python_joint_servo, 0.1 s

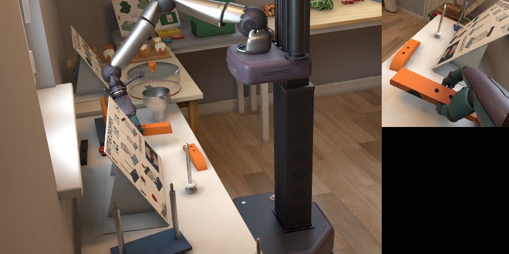R joints 26 76 41 74 -5 56 -85, 534 95 840, -29 1 -96, 3 100 0, 30, tips 15 24 124, 24 69 125, 6 69 125, -10 42 57, -22 41 52. Torso joints 754. Base. Camera 580 1912 1668, -12 -90 -42, -98 17 -8
arm.servo_j([0.460, 1.320, 0.720, 1.292, -0.093, 0.970, -1.489])
arm.gripper.move(0.030)
arm.move_thumb(0.015, 0.024, 0.124)
arm.move_index(0.024, 0.069, 0.125)
arm.move_middle(0.006, 0.069, 0.125)
arm.move_ring(-0.010, 0.042, 0.057)
arm.move_little(-0.022, 0.041, 0.052)
torso.move(0.754)
base.move(0.000, 0.000, 0.000)

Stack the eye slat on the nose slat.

arm.servo_j([0.562, 1.150, 0.749, 1.420, 0.008, 0.885, -1.335])
arm.gripper.move(0.015)
arm.move_thumb(0.018, 0.056, 0.112)
arm.move_index(0.022, 0.052, 0.120)
arm.move_middle(0.006, 0.052, 0.119)
arm.move_little(-0.021, 0.040, 0.052)
